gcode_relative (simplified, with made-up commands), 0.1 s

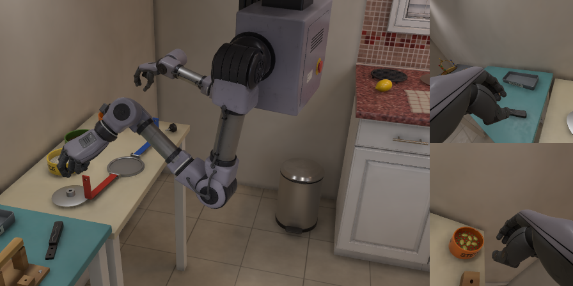R 708 -363 189, 37 -1 -93, 92 -17 36, 24, tips 15 27 124, 22 66 125, 5 66 125, -11 40 66, -27 38 60. L 450 366 247, 33 -1 -94, -44 -89 -15, 23, tips 15 -28 124, 22 -66 126, 5 -66 125, -11 -40 66, -27 -38 59. Base. Camera -355 1205 932, 37 -80 -48, -90 -43 2

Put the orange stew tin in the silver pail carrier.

T1 G91 G1 X0.0 Y0.0 Z-8.7 A0.0 B0.0 C0.0 S23.5
T2 G91 G1 X0.2 Y-0.2 Z-9.2 A0.0 B0.0 C0.0 S23.6
